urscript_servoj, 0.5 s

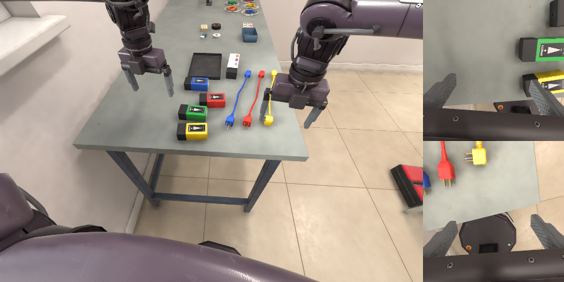R joints 129 20 -119 93 -75 36 158, 503 -94 924, 0 0 -100, 0 -100 0, 110. L joints -40 144 37 88 -73 39 129, 531 308 932, 0 0 -100, 0 -100 0, 110. Torso joints 568. Camera 128 19 1271, 59 14 -80, 24 -97 0
servoj([2.2568, 0.3501, -2.0714, 1.6150, -1.3110, 0.6239, 2.7558]) # right
rq_move(0) # right
servoj([-0.6902, 2.5184, 0.6389, 1.5353, -1.2781, 0.6862, 2.2542]) # left
rq_move(0) # left
set_torso([0.568])

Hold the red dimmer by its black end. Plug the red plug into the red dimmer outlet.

servoj([2.2749, 0.3451, -2.0771, 1.6097, -1.3141, 0.6425, 2.7497]) # right
servoj([-0.6796, 2.5241, 0.6400, 1.5273, -1.2928, 0.6985, 2.2433]) # left
set_torso([0.535])
